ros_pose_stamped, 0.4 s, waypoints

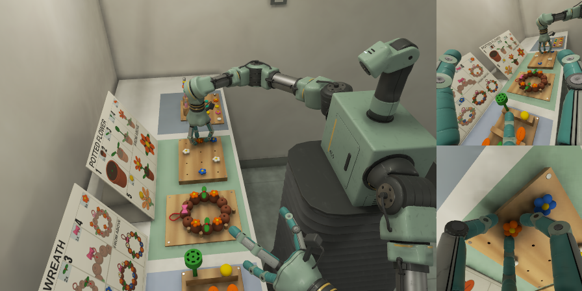R 510 -388 36, 0 0 -100, -31 95 0, 39, tips 0 -27 147, 24 13 147, -24 14 147. L 407 290 294, 52 -85 -7, -82 -52 23, 142, tips 0 82 147, 71 -41 147, -71 -41 147. Base. Camera 515 683 871, -6 -77 -63, -100 9 -1
right_pose: {position: {x: 0.5097, y: -0.3880, z: 0.0362}, orientation: {x: 0.157, y: -0.988, z: 0.000, w: 0.001}}
right_gripper: {position: 0.0386}
right_thumb: {thumb_x: 0.0000, thumb_y: -0.0274, thumb_z: 0.1471}
right_index: {index_x: 0.0236, index_y: 0.0133, index_z: 0.1468}
right_middle: {middle_x: -0.0239, middle_y: 0.0135, middle_z: 0.1469}
left_pose: {position: {x: 0.4066, y: 0.2899, z: 0.2942}, orientation: {x: 0.674, y: -0.284, z: 0.552, w: 0.400}}
left_gripper: {position: 0.1421}
left_thumb: {thumb_x: 0.0000, thumb_y: 0.0820, thumb_z: 0.1466}
left_index: {index_x: 0.0711, index_y: -0.0410, index_z: 0.1465}
left_middle: {middle_x: -0.0711, middle_y: -0.0410, middle_z: 0.1465}
base: {forward: 0.0000, left: 0.0000, turn_left: 0.000}

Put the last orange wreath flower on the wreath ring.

right_pose: {position: {x: 0.5095, y: -0.3855, z: 0.0337}, orientation: {x: 0.157, y: -0.988, z: 0.000, w: 0.001}}
right_gripper: {position: 0.0268}
right_thumb: {thumb_x: 0.0000, thumb_y: -0.0209, thumb_z: 0.1471}
right_index: {index_x: 0.0191, index_y: 0.0108, index_z: 0.1468}
right_middle: {middle_x: -0.0194, middle_y: 0.0110, middle_z: 0.1469}
base: {forward: 0.0001, left: 0.0001, turn_left: 0.000}
